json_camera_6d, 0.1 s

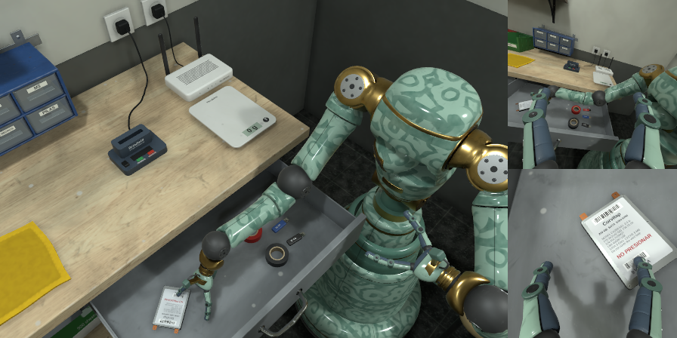R -148 331 1022, -36 89 28, -77 -45 45, 83, tips 0 -48 96, 0 49 97. L 226 110 698, -66 -53 52, 72 -64 26, 83, tips 0 50 96, 0 -49 97. Camera 1021, 0 -64 -77
{"right": {"position": [-0.148, 0.331, 1.022], "rotation": [-0.532, 0.057, -0.845, -0.768, -0.452, 0.454], "gripper": 0.083, "thumb": [0.000, -0.048, 0.096], "index": [0.000, 0.049, 0.097]}, "left": {"position": [0.226, 0.110, 0.698], "rotation": [-0.199, -0.550, -0.811, 0.721, -0.643, 0.259], "gripper": 0.083, "thumb": [0.000, 0.050, 0.096], "index": [0.000, -0.049, 0.097]}}

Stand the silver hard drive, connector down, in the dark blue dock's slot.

{"right": {"position": [-0.136, 0.328, 1.029], "rotation": [-0.557, 0.117, -0.822, -0.768, -0.451, 0.455], "gripper": 0.083, "thumb": [0.000, -0.048, 0.097], "index": [0.000, 0.048, 0.097]}, "left": {"position": [0.225, 0.111, 0.698], "rotation": [-0.199, -0.551, -0.810, 0.721, -0.642, 0.259], "gripper": 0.083, "thumb": [0.000, 0.050, 0.096], "index": [0.000, -0.049, 0.097]}}
